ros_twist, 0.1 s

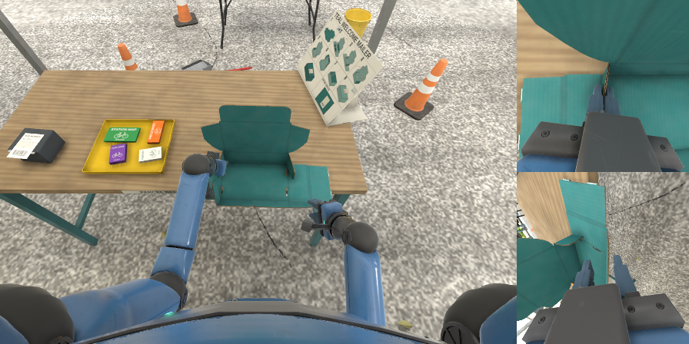R 424 -173 890, 65 25 -72, -71 -14 -69, 34. L 613 140 852, 58 -12 -81, -22 -98 -1, 6. Base. Head 0 57. Camera 99 0 1609, 54 0 -84, 0 -100 0

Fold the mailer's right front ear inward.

right_twist: {linear: {x: -0.026, y: -0.005, z: -0.022}, angular: {x: 0.30, y: 0.08, z: -0.29}}
right_gripper: {position: 0.034}
left_twist: {linear: {x: 0.000, y: 0.000, z: 0.000}, angular: {x: 0.00, y: 0.00, z: 0.00}}
left_gripper: {position: 0.000}
cmd_vel: {linear: {x: 0.000, y: 0.000}, angular: {z: 0.00}}
head: {pan: 0.00, tilt: 0.00}
